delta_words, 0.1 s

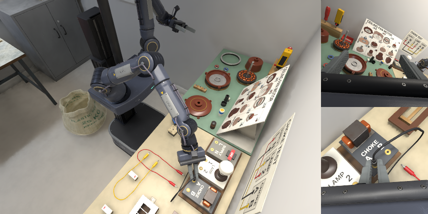R 112 800 236, 13 75 -65, -98 -1 -20, 11. L 154 594 1067, 72 7 -69, -60 -43 -67, 110. Base. Camera 876, -3 79 61, 100 4 0

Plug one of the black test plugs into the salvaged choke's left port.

R down 7 away 1 tipaway 0 close 11 L right 0 tipaway 0 B500500500
